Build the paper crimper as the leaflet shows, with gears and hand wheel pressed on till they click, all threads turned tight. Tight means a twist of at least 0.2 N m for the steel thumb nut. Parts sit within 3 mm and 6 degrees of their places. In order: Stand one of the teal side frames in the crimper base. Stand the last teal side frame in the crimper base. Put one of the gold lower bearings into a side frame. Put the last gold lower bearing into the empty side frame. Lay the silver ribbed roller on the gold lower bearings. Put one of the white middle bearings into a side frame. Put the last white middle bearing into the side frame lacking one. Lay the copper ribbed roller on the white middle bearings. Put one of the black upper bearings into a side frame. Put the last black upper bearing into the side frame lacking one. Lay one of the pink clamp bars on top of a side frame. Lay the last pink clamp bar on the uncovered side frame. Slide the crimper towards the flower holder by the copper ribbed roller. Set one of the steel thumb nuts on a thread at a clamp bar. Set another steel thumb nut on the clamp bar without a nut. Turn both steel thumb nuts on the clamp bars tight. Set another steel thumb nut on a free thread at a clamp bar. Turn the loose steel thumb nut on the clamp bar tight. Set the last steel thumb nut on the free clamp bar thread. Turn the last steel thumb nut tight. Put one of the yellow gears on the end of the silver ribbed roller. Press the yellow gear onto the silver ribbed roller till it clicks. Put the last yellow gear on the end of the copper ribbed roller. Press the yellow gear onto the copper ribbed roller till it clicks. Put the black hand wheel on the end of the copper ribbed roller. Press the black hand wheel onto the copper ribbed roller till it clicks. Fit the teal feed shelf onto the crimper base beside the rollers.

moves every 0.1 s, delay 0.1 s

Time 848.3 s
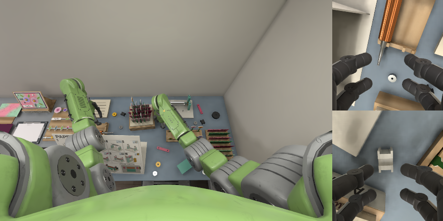C562 R491711339500600500555500417032t518476647i518524646m482524646r482477646e531636273 L393691331506597475480525595040t518528647i518472647m482472646r482528647e429620280 E500562

L476533484492513501500
L483525489494510500500
L489517493496508500500
L494509496497505500500
L498503497
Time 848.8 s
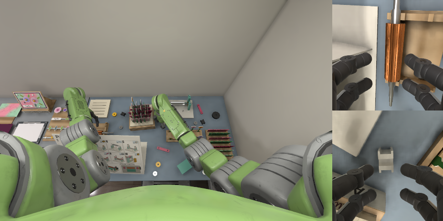C562 R491711339500600500555500417032t518476647i518524646m482524646r482477646e531636273 L383705324501593463499537593040t518528647i518472647m482472646r482528647e422620286 E500562

hold
hold
hold
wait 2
R502499500 L502499499
hold
